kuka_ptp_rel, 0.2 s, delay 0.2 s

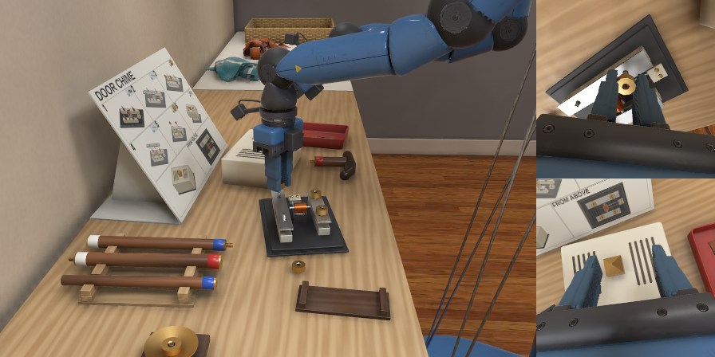R joints 3 -8 100 -16 -49 -157, 532 -288 154, 66 -25 -71, -35 -94 0, 62. L joints -29 30 46 0 -77 169, 529 -35 76, -1 0 -100, -65 -76 0, 22. Torso joints 840. Base. Camera 545 879 509, 1 -91 -42, -100 0 -1

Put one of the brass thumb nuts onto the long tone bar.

R: PTP_REL {A1 0.09, A2 0.08, A3 -0.13, A4 0.09, A5 0.04, A6 -0.10}
L: PTP_REL {A1 0.05, A2 0.93, A3 -3.01, A4 -0.01, A5 2.04, A6 -0.05}
L: GRIP(0.2)
